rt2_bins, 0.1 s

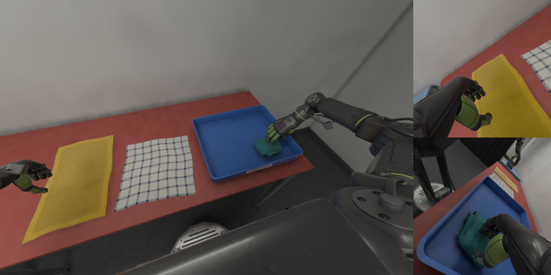R 395 -482 56, 1 0 -100, 0 100 0, 41, tips 15 19 124, 21 75 125, 4 74 125, -12 75 121, -28 77 109. L 418 434 156, -1 1 -100, -98 -18 1, 40, tips 15 -19 124, 21 -74 125, 4 -74 125, -12 -75 121, -28 -77 109. Base. Camera 94 -23 609, 60 -18 -78, -30 -96 0

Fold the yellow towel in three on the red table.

0 128 127 129 128 128 127 147 128 128 128 128 128 128 128 128 128 128 128 128 128 128 128 128 128 128 128 128 128 148 128 128 128 128 128 128 128 128 128 128 128 128 128 128 128 128 128 128
